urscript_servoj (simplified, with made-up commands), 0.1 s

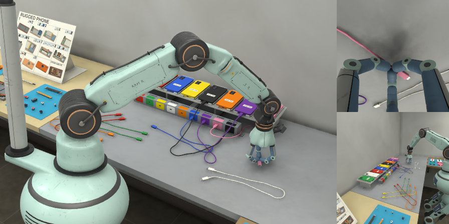R joints 45 55 74 7 46 104, 409 -442 18, 0 0 -100, -90 -44 0, 4, tips 0 -14 131, 7 3 132, -8 3 132. Torso joints 282. Base. Camera -864 -771 1019, 74 41 -53, 48 -87 0
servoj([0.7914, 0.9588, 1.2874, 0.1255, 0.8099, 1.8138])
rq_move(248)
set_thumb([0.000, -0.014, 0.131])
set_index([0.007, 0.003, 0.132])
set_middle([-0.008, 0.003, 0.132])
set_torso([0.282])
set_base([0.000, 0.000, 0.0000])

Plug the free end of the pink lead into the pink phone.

servoj([0.7934, 0.9421, 1.2930, 0.1238, 0.8235, 1.8143])
rq_move(255)
set_thumb([0.000, -0.013, 0.131])
set_index([0.003, 0.001, 0.129])
set_middle([-0.003, 0.002, 0.129])
set_base([0.000, 0.000, 0.0001])
